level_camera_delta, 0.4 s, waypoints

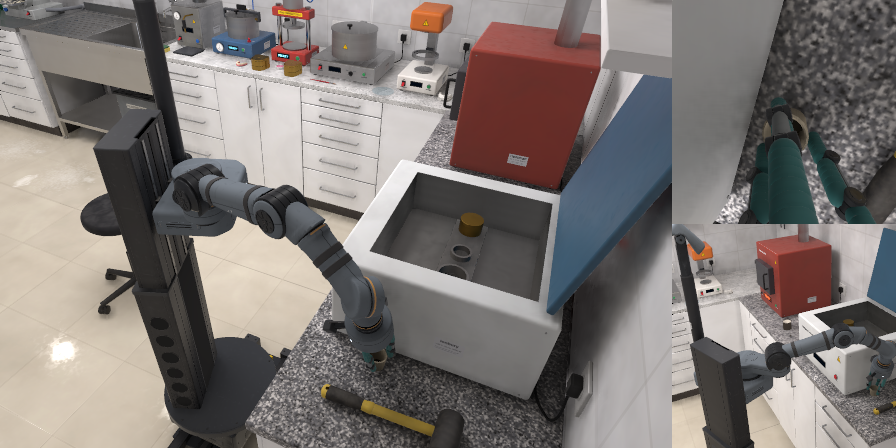R 116 936 708, 18 95 27, 59 11 -80, 46. Base. Camera 978, 1 61 79, 100 -2 0

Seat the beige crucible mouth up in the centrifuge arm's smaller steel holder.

R471348494500507499497 B500500500
